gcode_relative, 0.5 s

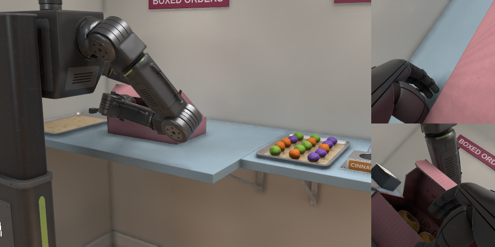R 400 47 957, 62 28 -74, 67 31 68, 46, tips 12 9 104, 18 68 106, 3 68 105, -10 72 101, -24 70 92. L 702 19 872, 5 -2 -100, -91 42 -5, 30, tips 13 -18 105, 17 -61 106, 3 -61 105, -11 -61 103, -23 -62 92. Base. Camera -760 -1003 1262, 81 54 -22, 55 -83 0

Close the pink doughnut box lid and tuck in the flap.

T1 G91 G1 X-6.1 Y-14.9 Z50.6 A3.6 B-9.6 C-7.4 S44.3
T1 M100 (thumb) -0.2 1.9 0.9
T1 M100 (index) -1.0 0.1 -0.5
T1 M100 (ring) -0.7 -3.4 1.0
T2 G91 G1 X-0.4 Y-0.1 Z0.3
T2 M100 (thumb) -1.2 0.2 0.0
